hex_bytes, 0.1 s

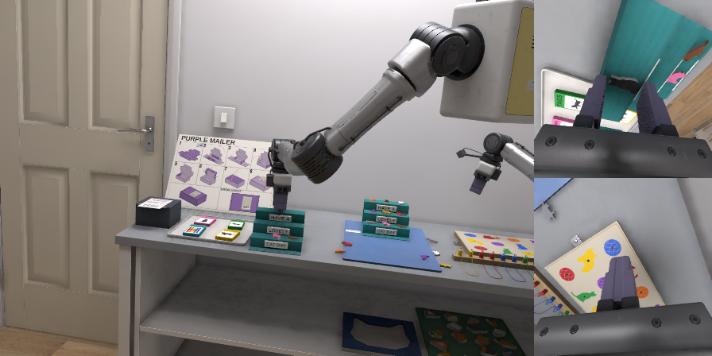R 761 313 1658, -24 96 13, 51 1 86, 0. L 67 375 1498, 0 100 -2, 6 -2 -100, 39. Base. Camera 1250, 1 19 98, 100 -7 0

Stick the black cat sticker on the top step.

800800800800800800FD97FF807800800800800E5D800800800
